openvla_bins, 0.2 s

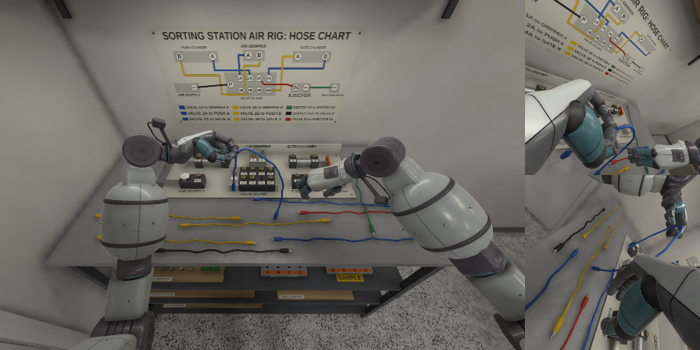R 183 61 699, 6 40 91, -100 -3 8, 45, tips 21 26 153, 34 91 155, 9 91 154. L -76 -59 624, 92 37 10, -14 57 -81, 0, tips 24 -47 134, 28 -65 136, 9 -56 78. Base. Head 0 45. Camera 663, 0 -71 -71

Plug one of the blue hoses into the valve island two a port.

128 128 128 128 128 128 96 128 128 128 128 128 128 128 128 128 128 128 128 128 128 128 0 128 128 128 128 128 128 128 128 128 128 128 128 128 128
